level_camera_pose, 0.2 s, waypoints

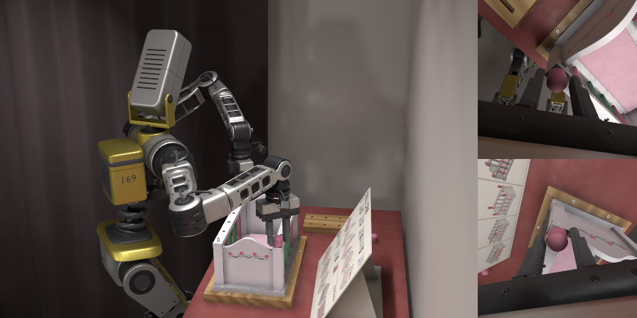R 82 758 1521, 0 100 0, -92 0 -39, 36. L -15 758 1878, 1 100 0, 34 0 -94, 36. Base. Camera 951, -1 32 95, 100 3 0
R521689630500600500408500461036 L496690720501600500534500406036 B500500500

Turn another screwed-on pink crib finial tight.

R520690630500600500438500422036 L496690720500600500557500418000
